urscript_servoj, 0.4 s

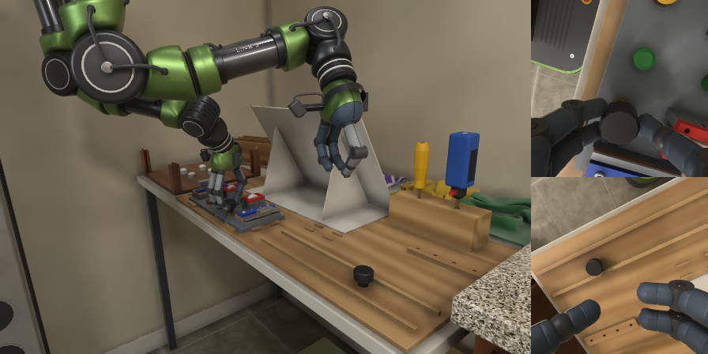R joints 20 0 102 -41 -100 -98, 415 -418 197, 0 0 -100, 35 94 0, 28, tips 0 -23 130, 12 22 131, -12 22 131. L joints -51 3 75 -39 -66 -102, 387 -64 56, -2 0 -100, 97 24 -1, 25, tips 0 23 145, 12 -19 146, -12 -19 146. Torso joints 837. Base. Camera -18 -831 366, 54 79 -28, 82 -57 -5
servoj([0.3479, 0.0011, 1.7869, -0.7131, -1.7379, -1.7071]) # right
rq_move(199) # right
set_thumb([0.000, -0.023, 0.130]) # right
set_index([0.012, 0.022, 0.131]) # right
set_middle([-0.012, 0.022, 0.131]) # right
servoj([-0.8977, 0.0546, 1.3128, -0.6852, -1.1491, -1.7793]) # left
rq_move(205) # left
set_thumb([0.000, 0.023, 0.145]) # left
set_index([0.012, -0.019, 0.146]) # left
set_middle([-0.012, -0.019, 0.146]) # left
set_torso([0.837])
set_base([0.000, 0.000, 0.0000])

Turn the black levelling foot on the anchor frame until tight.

servoj([0.3480, -0.0009, 1.7897, -0.7134, -1.7378, -1.7073]) # right
set_thumb([0.000, -0.023, 0.129]) # right
servoj([-0.8040, -0.0439, 1.4225, -0.3218, -0.7371, -2.6443]) # left
rq_move(234) # left
set_thumb([0.000, 0.008, 0.139]) # left
set_index([0.012, -0.009, 0.143]) # left
set_middle([-0.012, -0.007, 0.142]) # left
